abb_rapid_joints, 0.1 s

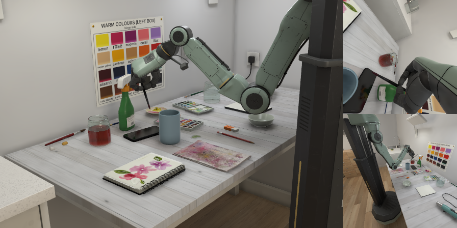R joints -55 17 116 4 -87 -50, 416 487 191, 53 5 -85, -11 99 -1, 0, tips 22 43 128, 25 64 131, 8 53 82, -14 49 73. Torso joints 611. Base. Camera -1018 731 557, 92 -23 -31, -25 -97 -2
MoveAbsJ [-55.5,17.3,116.4,3.8,-86.7,-50.3], vmax, fine, tool0;
g_MoveTo 0.0;
Set_thumb [22.3,42.9,128.5];
Set_index [24.9,64.3,131.0];
Set_middle [8.4,52.6,81.9];
Set_ring [-13.9,49.3,72.9];
Set_torso [611.4];
Set_base [0.0,0.0,0.0];

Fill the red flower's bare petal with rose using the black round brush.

MoveAbsJ [-62.1,18.8,114.9,1.6,-87.5,-44.9], vmax, fine, tool0;
Set_thumb [22.4,45.2,128.1];
Set_index [25.1,61.8,129.6];
Set_middle [8.2,52.7,81.8];
Set_ring [-13.9,49.3,73.0];
Set_base [0.3,0.0,0.0];
